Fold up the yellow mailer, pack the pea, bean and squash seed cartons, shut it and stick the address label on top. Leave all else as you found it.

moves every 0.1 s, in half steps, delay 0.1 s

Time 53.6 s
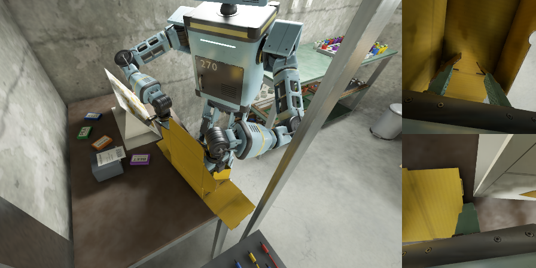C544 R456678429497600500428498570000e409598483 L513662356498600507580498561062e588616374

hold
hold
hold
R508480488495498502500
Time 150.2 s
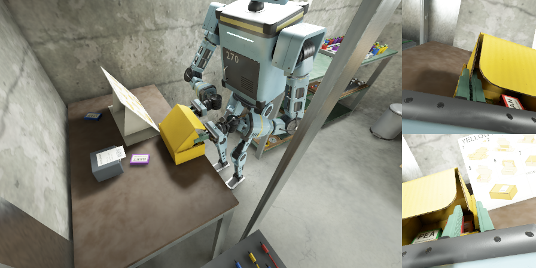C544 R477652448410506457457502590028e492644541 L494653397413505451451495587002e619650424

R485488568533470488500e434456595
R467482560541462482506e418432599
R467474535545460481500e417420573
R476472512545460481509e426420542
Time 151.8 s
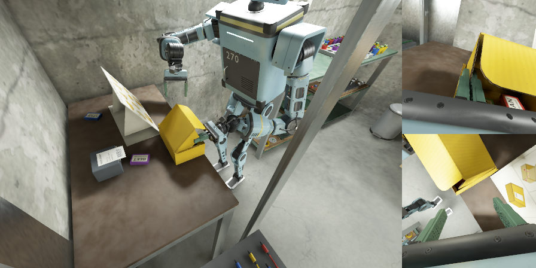C544 R471631456500596474402495481091e452594544 L494653397413505451451495587002e619650424

R526490424536466485500
R525502408523478489500
R522512403516488493500
R521516404511492497500
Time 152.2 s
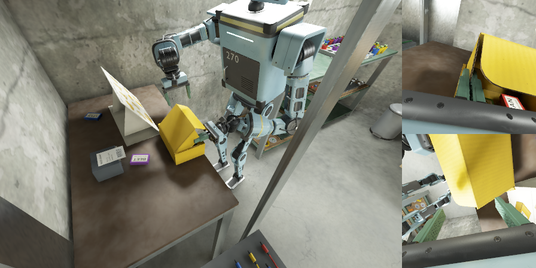C544 R477629439515599502410515459097e459588514 L494653397413505451451495587002e619650424

R515514427507494499500
R505508465
R497502491
hold
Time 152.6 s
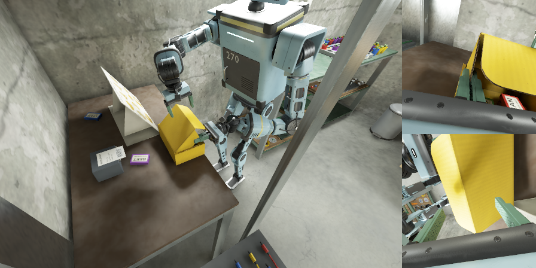C544 R480631424518598510413520455097e470586496 L494653397413505451451495587002e619650424

hold
R503522503
R506542506499500501495
R506548506
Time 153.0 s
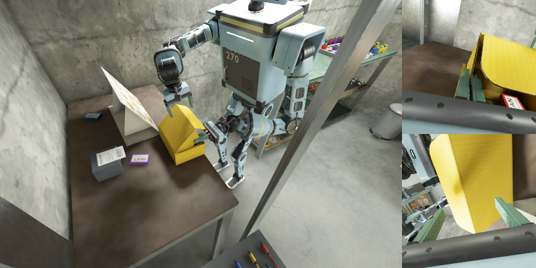C544 R480633425517598509413520456097e469587496 L494653397413505451451495587002e619650424

R506540503499500501489
R504530501
R504520501497500503500
R503514503e494500506 L501498501500502500500
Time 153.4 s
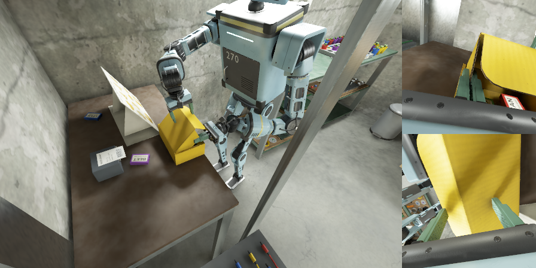C544 R481641425516598508412518455086e470592498 L494653397413505451451495587002e619650424

R503512503499500501500 L508498503499502499522
L534496515499504499500
R503508503501502499497 L562494523499504499523
L573494509496508493500
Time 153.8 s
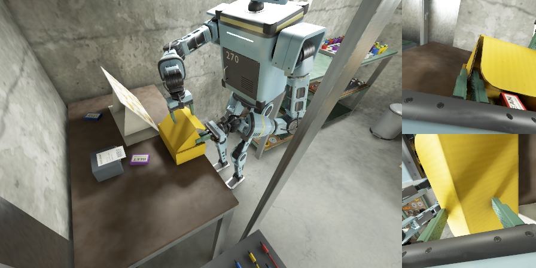C544 R482643425514599506412515455086e469591499 L497653398412505452452496588016e623649424

L567490482495512486500
L550490451492520477500e558422379
L533490434490526470500
R499504499499500504500 L513492439488530465500
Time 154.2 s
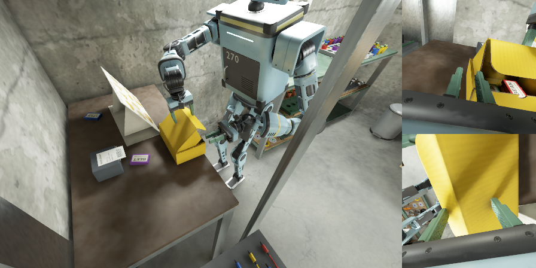C544 R482643426514599507412515456083e469592499 L511651395409512460461505592025e638639411

R497506497496500510496 L500494458488530462500
R496508499493500513500 L496498465488530462500
R496510499491500514494 L495500469489528463500e474402422
R496510499491500517500 L496498473489526466500e475422446
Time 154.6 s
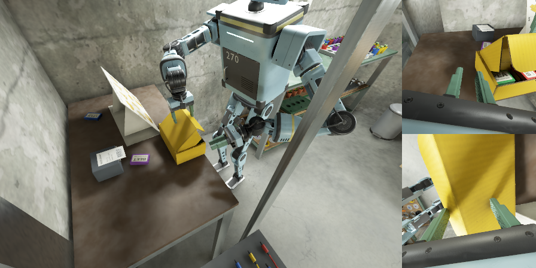C544 R481644425508600504411509455079e468592500 L513650385408534479486521597025e637614383

R496510499493500515500 L497498477492526469500e474436459
R496510499493500513492 L497500477492524469500e474442464
R496510499491500514500 L496498479492526469500
R500510500493500515495 L496494482489526469500
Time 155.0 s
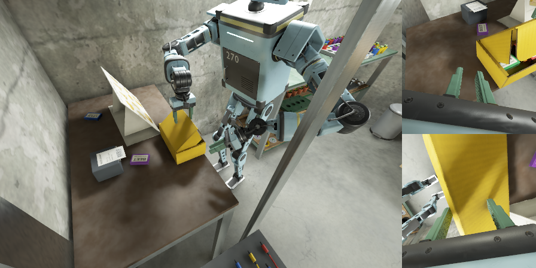C544 R481646425496600498411496455066e467592502 L512650380417555492510529595025e632599373

R501514501493500515500 L497494483489528466500
R507520504490500518500 L497494489489530463500
R507524504488500520500 L497492491488532462500
R507524504491500520500 L499494493489534460503
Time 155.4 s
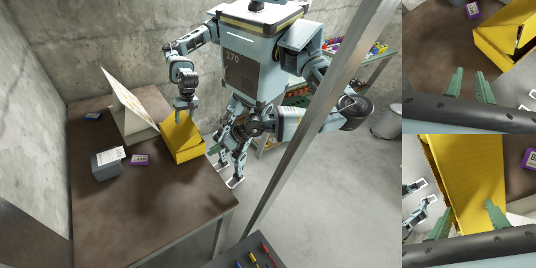C544 R481648425483598491412481456062e466593503 L511648376432574502537531587025e624590368

R507524504491500520500 L500492494489532460500
R507524504490500518500 L500490497488532462503
R510522504 L501490499488532462500
R515518507501500496513 L503488497488530462500
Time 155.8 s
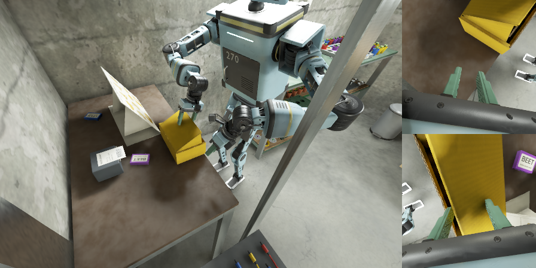C544 R483653426469594484416465458062e466596504 L511647374458590509565524572030e611588366

R518514510509500486500 L503492497490520473500
R518510510512500480521 L501498499496508490500
R517514509512500478500
R511516506509500480500
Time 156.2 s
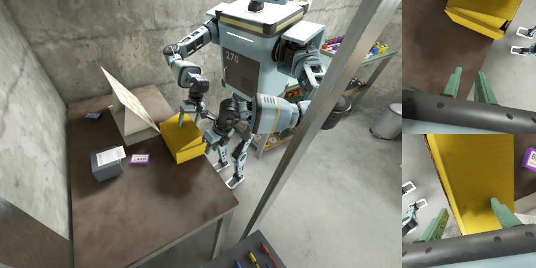C544 R486655428475596487414472457089e467597504 L512645374477597507579514559030e602586365

R508518503509500483500
R506516503509500486500
R504518501507500487500
R504518501506500489500
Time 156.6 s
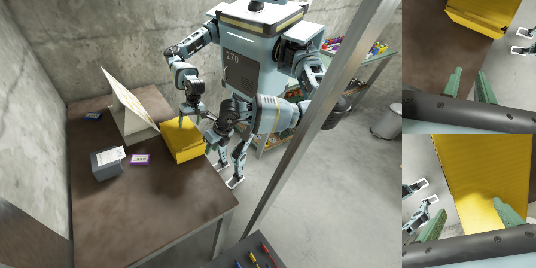C544 R488658429486599493412485456090e468600504 L512645374477597507579515559030e602586365

R501518501503500492500
R500516500
R500512500
hold
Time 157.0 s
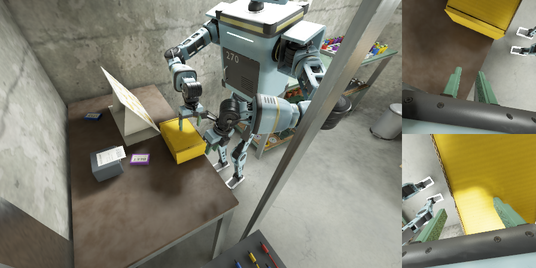C544 R488661429491599495411490455090e468601504 L512645374476597507579515559030e602586365

hold
R500508500503500497500 L499500499
hold
hold
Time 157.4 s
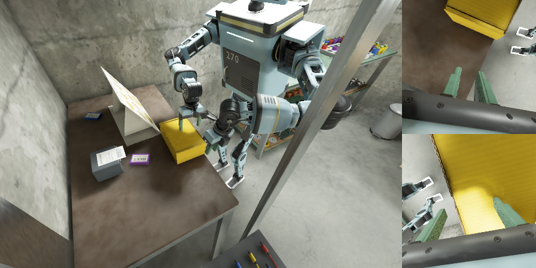C544 R488661429491599495411490455090e469601504 L512645374476597507579515559030e602586365

L497500497
hold
hold
hold
R500472500 L455506519490502510500
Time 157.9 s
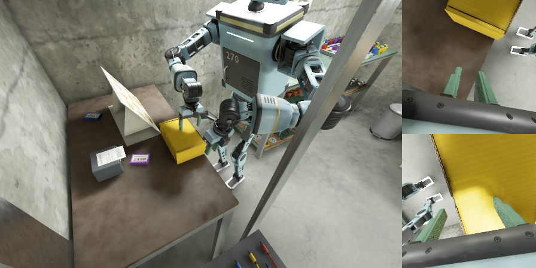C544 R488661429491599495411490455090e469601504 L512645374476597507579515559030e602586365

R496440504500500497497e483466503 L413512540479502521500
R481434524493502504500 L396514551473502527500
R468456551486504511487 L396512551473502527500
R460484573477506517500 L396512551473504527500
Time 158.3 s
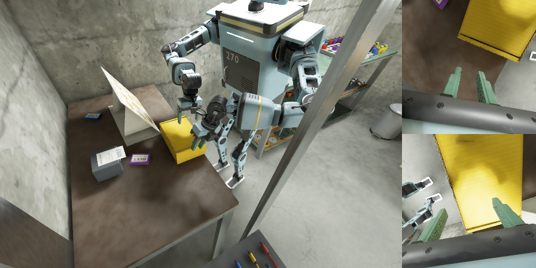C544 R485651432488599492411486457080e465596507 L494647382462592494576535555030e592589367

R454502582473506518486 L396510548474502528500e422524529
R454512587473508518500 L398512550474502528500
R452510586473508518484 L398510550473502527500
R454510587473508521500 L399512551474502525500
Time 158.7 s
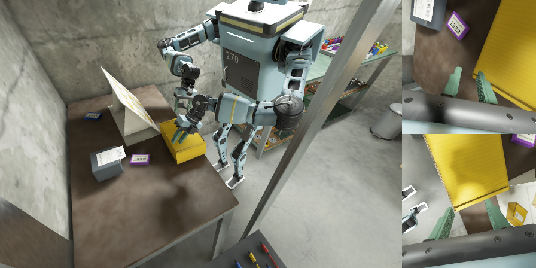C544 R475651450474593473412465467054e455597530 L472650393445580478568559544030e576595373

R457508582474506520484 L398508550474502528500
R474504551486504511500 L400510550474502528500
R491502517496502504500 L409508547474502525500
L442506529484502515500
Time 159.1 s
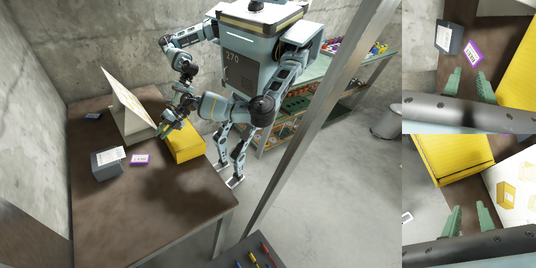C544 R468652464462584461416451476030e453599553 L451651404430563465555578530030e559603386

hold
L500502500499500501500
L503502500
B501500500
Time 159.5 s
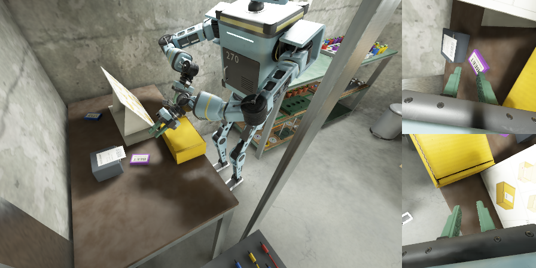C544 R468652464462584462416451476030e453599553 L446652406427557463551582526030e554606392

B510499500
B524497501
B539495501
B548495501
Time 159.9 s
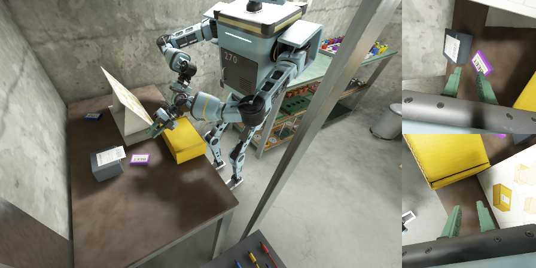C544 R463651461462584461416451476030e449599551 L441651403427557462551582526030e550606390

B549495501
B541496501
B526497501
hold
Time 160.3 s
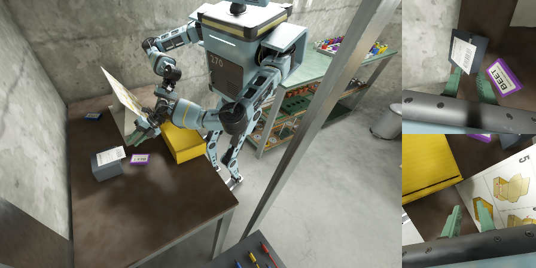C544 R445653450463585462416452475030e432599540 L423653392428558463551582527030e533606380

hold
hold
hold
hold
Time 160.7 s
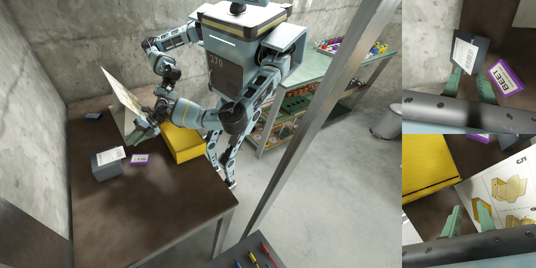C544 R446652450462584461416451476030e430599539 L424651393427557462551582526030e531606379

hold
hold
hold
hold
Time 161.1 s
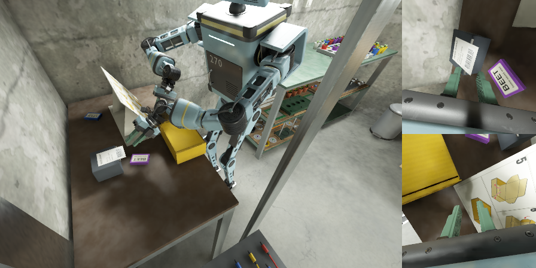C544 R445652450462584462416451475030e430599539 L423652392427557462551582526030e531606379

hold
L490514498494500511500
L482528495488502522500
L479534495487502524500
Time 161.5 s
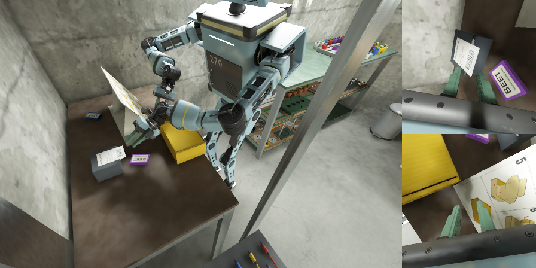C544 R445652450462584462416451476030e430599539 L422654392424552461546585524030e531607380

L476526493488502522497
L476520493493502515500
L476514490496500510500
L475506485
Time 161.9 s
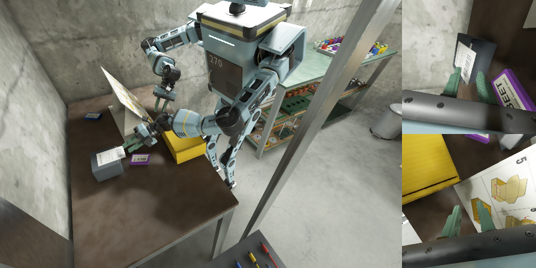C544 R445652450462584462416451475030e430599539 L416659390417538459534592517030e531614385

L478506488497500503500
L485502493
hold
hold
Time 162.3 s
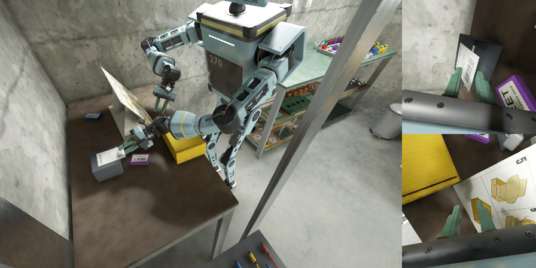C544 R445652450462584462416451475030e430599539 L412660388417536458532593516027e528615389

hold
hold
L500502500500500500473
hold
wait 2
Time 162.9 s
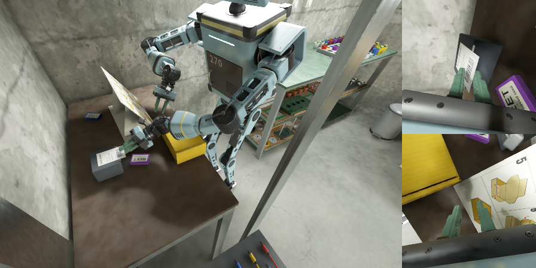C544 R445652450462584462416451475030e430599539 L412660388417536458532593516011e528615389

hold
hold
L504490501500500500500
L506470503499500501500
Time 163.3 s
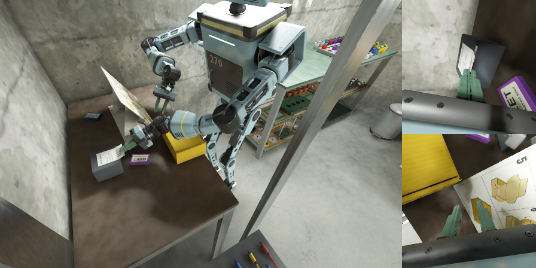C544 R445652450462584462416451475030e430599539 L412659388416534458531594516000e528615389

L507448504497500506500
L508440503496500507500e508478473
L507436504496500507500e508476473
L506438503496500510500e509480478
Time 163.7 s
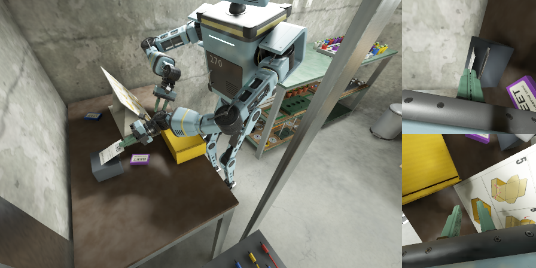C544 R445652450462584462416451475030e430599539 L413650389415531457527595514000e529612385

L504460501e506490486
L503486500
hold
hold
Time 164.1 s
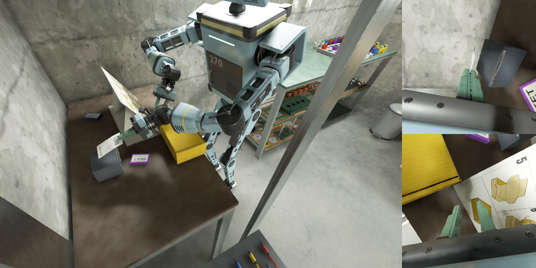C544 R445652450462584462416451475030e430600539 L414642389414526456523596512000e531610382

B499500501
B494498510
B486494526
B476490543
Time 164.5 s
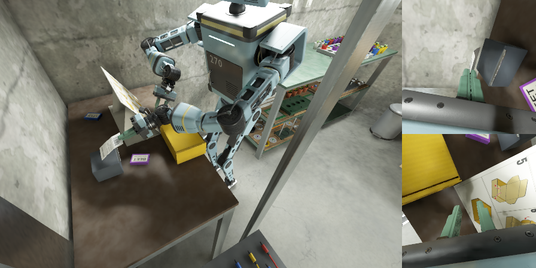C544 R446652449463584461416451475030e430599539 L416642388414526456523597512000e532610382

B469487556
B466485563
B466485563
B469486556
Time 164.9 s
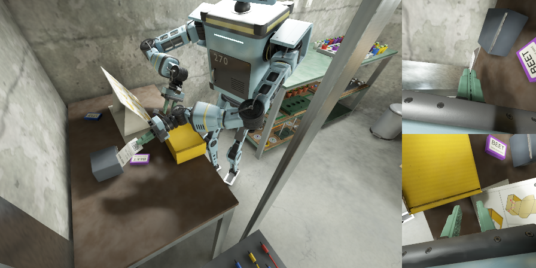C544 R460652446469584456421451462030e430599531 L440641381422526443521597516000e555610392

B476490544
B485494527
hold
hold
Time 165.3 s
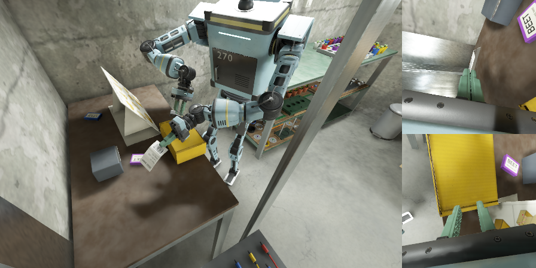C544 R473652444475584452427451452030e431599524 L461641377431526433518597518000e574610404

hold
hold
hold
hold
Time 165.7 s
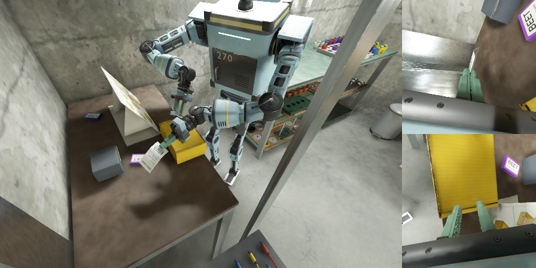C544 R472652444476584452427451452030e431599524 L461642376431526433519597518000e574610404

hold
L517502534500506500500
R498498496501500497500 L536504571500514500500
R487490478509504487500 L548504586500516500500
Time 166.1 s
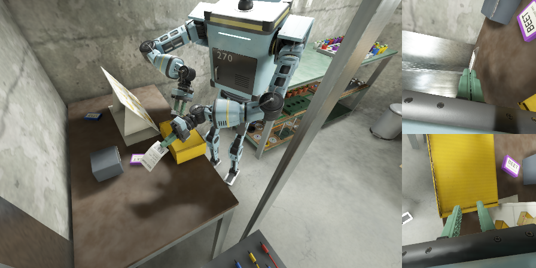C544 R472652444476584452427451452030e431599524 L462641379430526434519597518000e576610404

R471482456517510476490 L545504585500516500500e544510489
R464478446522510469500 L544506583500516500500e538508492
R464476446522510469484 L544506583500516500500e538512496
R467474447521510467500 L543504586500516500500e533516499
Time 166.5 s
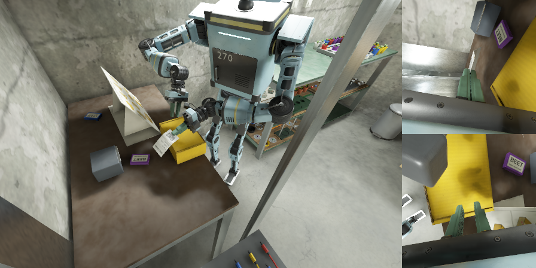C544 R467649436487592463418469451020e431595520 L472642398422526443521597516000e586613401

R471476452521510470490 L543504586500516500500e530516501
R483484471512506480500 L544506583500514500500e529516504
L541502578500514500500e525514505
R498500501 L524502548e515508504
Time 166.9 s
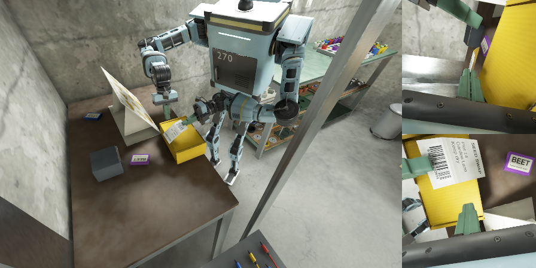C544 R461644427505597476411493454000e432592513 L482643416416526452523596513000e593617401

L507502519500504500500
hold
L499502498
L499502498
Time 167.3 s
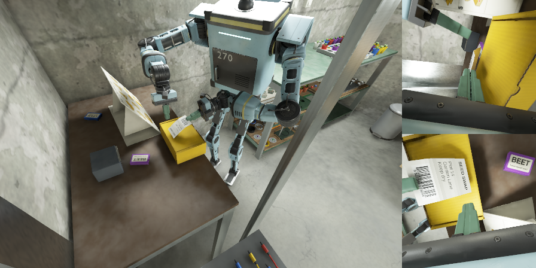C544 R461644427506597476411494454000e433591513 L486643423414526456523596512000e595618402

L500514500
R503500496 L500528500
R512508483 L503532501
R522516469 L503528501503500496500
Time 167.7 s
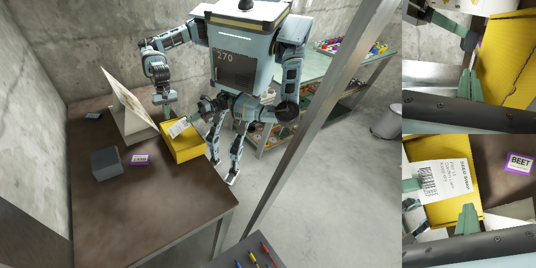C544 R461644426505597476411493454000e433592513 L486647423414526456523596512000e595619403

R526520462 L505530502507500487500
R528520461500502500500 L508530503510500479500
R528520461 L507530505513500473500e485480488
R525518465 L506528504516500470500
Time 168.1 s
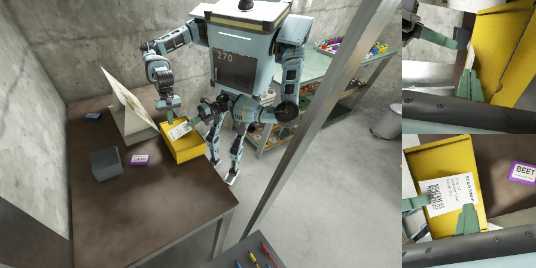C544 R466648419505597476411494455000e437594505 L487653423417535457531594516000e595620403

R513512478499500503500 L503516501510500479500
R505504493
L501502502502500499500
hold
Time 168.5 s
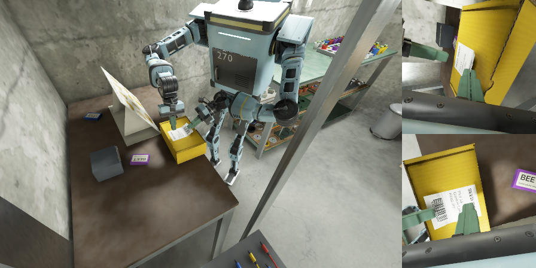C544 R470651414504597476411493455000e441595500 L487657424423550460544587523000e592616401

hold
hold
R499520498499500498500
R499540498
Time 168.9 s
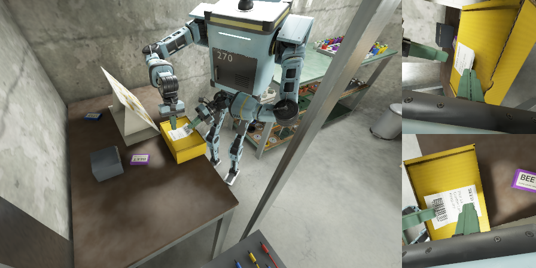C544 R470651414504597475411492455000e441595500 L487657424423550461544587523000e592616401

R500542500 L500500500
R500530500
R500522500
R501518502
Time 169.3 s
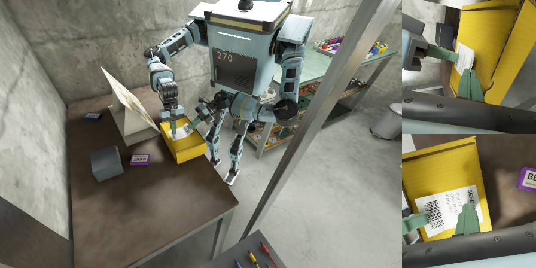C544 R469658414505597475411493455000e442599500 L487657424423550461544587523000e592616401

hold
hold
L502498499
R500512500 L504494500500500500510
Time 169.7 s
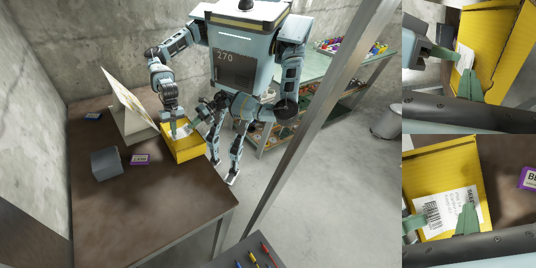C544 R469659414505597475411493455000e442600500 L487657424423550461544587523000e592616401

L517490507500500500509
L531484513
R494512501501502502500 L550480511
L553476494500500500507
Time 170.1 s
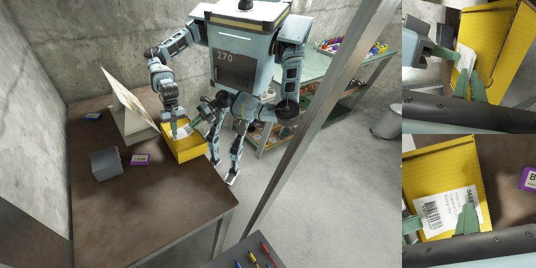C544 R470659414505597475411493455000e442600500 L491655425423550461544587523008e595616401

L556476469
R496510502 L557476449500500500510e572460473
R500496504 L554482435e577452475
R509482509 L552484425500500500504e580452480
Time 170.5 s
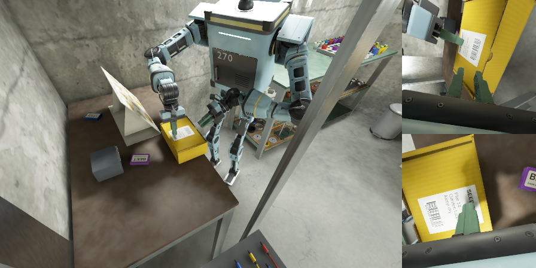C544 R470659414505597475411493455000e442600500 L503650420423550461544587523022e608611396

R528478515e495488503 L550482421e581450488
R542490521e496494502 L546484427500500500504e573454494
R536504518 L529490454
R520522512
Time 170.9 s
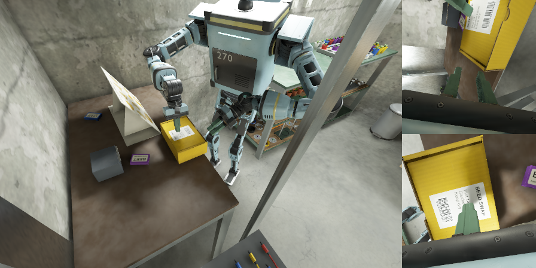C544 R475655416505597475411493455000e441598501 L514646403423550461544587523030e625601393

R506522504 L499500498
R503520501
R503512501
R503508501
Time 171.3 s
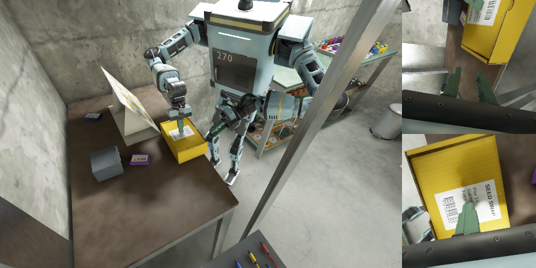C544 R478659418505597475411493456000e442600501 L515646401423550461544587523030e627600393

R506494504
R514480506
R530478514
R543490523
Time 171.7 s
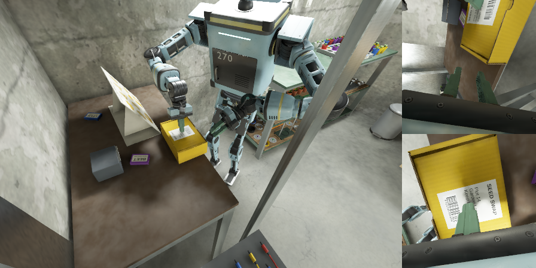C544 R479657419505597475411493455000e442600501 L515646401423550461544587523030e627600393

R535508521
R520518508
R508524503
R503520501
